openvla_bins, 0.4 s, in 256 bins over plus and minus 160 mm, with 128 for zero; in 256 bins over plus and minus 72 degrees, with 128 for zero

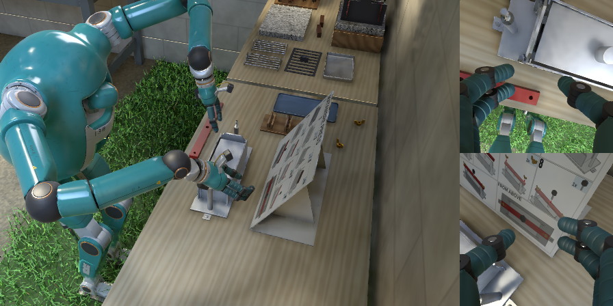R 35 84 1234, 70 24 67, 43 62 -66, 45, tips 0 -31 146, 12 30 146, -12 31 146. L -46 -101 1486, 19 79 59, 0 60 -80, 46, tips 0 32 146, 12 -31 146, -12 -31 147. Base. Camera 1066, 3 -74 -67

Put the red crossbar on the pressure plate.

128 128 128 128 128 128 90 128 128 128 128 128 128 128 128 128 113 95 183 126 68 90 93 128 128 128 128 128 128 128 128 128 128 128 128
